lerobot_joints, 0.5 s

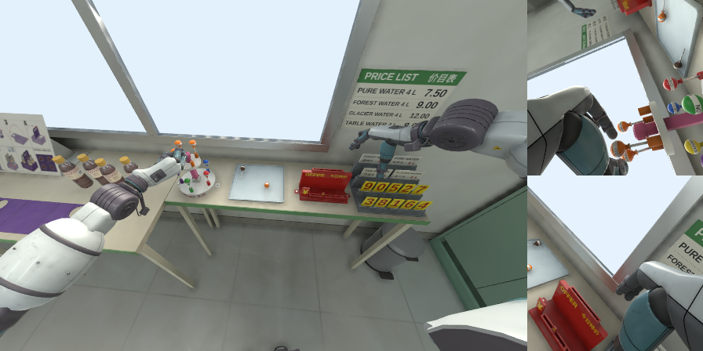R joints 61 95 -51 127 -117 44 -143, 569 -438 265, 10 1 -99, 98 15 10, 119, tips 21 -14 152, 30 130 154, 6 130 154. L joints 31 54 -26 114 37 -3 -57, 745 253 234, 99 4 -13, -7 97 -24, 20, tips 21 -30 153, 22 -87 155, 9 -53 89. Torso joints 508. Base. Camera 174 -12 678, 67 -10 -74, -15 -99 0
{"right_j1.pos": 61.4, "right_j2.pos": 95.2, "right_j3.pos": -51.0, "right_j4.pos": 127.3, "right_j5.pos": -116.8, "right_j6.pos": 43.7, "right_j7.pos": -142.5, "right_grip.pos": 100, "right_thumb_x.pos": 21.3, "right_thumb_y.pos": -13.6, "right_thumb_z.pos": 151.9, "right_index_x.pos": 29.9, "right_index_y.pos": 129.6, "right_index_z.pos": 153.6, "right_middle_x.pos": 5.8, "right_middle_y.pos": 130.3, "right_middle_z.pos": 154.5, "left_j1.pos": 31.0, "left_j2.pos": 53.9, "left_j3.pos": -25.8, "left_j4.pos": 114.3, "left_j5.pos": 36.7, "left_j6.pos": -3.5, "left_j7.pos": -57.4, "left_grip.pos": 17, "left_thumb_x.pos": 21.1, "left_thumb_y.pos": -29.7, "left_thumb_z.pos": 152.9, "left_index_x.pos": 22.3, "left_index_y.pos": -86.7, "left_index_z.pos": 154.7, "left_middle_x.pos": 8.9, "left_middle_y.pos": -53.1, "left_middle_z.pos": 88.6, "t1.pos": 508.5, "forward.pos": 0.0, "left.pos": 0.0, "turn_left.pos": 0.0}

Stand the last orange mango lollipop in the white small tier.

{"right_j1.pos": 61.4, "right_j2.pos": 95.2, "right_j3.pos": -51.0, "right_j4.pos": 127.3, "right_j5.pos": -116.8, "right_j6.pos": 43.7, "right_j7.pos": -142.5, "right_grip.pos": 100, "right_thumb_x.pos": 21.2, "right_thumb_y.pos": -13.5, "right_thumb_z.pos": 151.9, "right_index_x.pos": 30.0, "right_index_y.pos": 129.5, "right_index_z.pos": 153.6, "right_middle_x.pos": 5.7, "right_middle_y.pos": 130.2, "right_middle_z.pos": 154.5, "left_j1.pos": 27.0, "left_j2.pos": 54.7, "left_j3.pos": -22.7, "left_j4.pos": 118.0, "left_j5.pos": 36.2, "left_j6.pos": -5.3, "left_j7.pos": -56.7, "left_grip.pos": 18, "left_thumb_x.pos": 21.2, "left_thumb_y.pos": -29.3, "left_thumb_z.pos": 152.9, "left_index_x.pos": 22.5, "left_index_y.pos": -87.1, "left_index_z.pos": 154.6, "left_middle_x.pos": 8.9, "left_middle_y.pos": -54.7, "left_middle_z.pos": 92.6, "t1.pos": 508.5, "forward.pos": 0.0, "left.pos": 0.0, "turn_left.pos": 0.0}
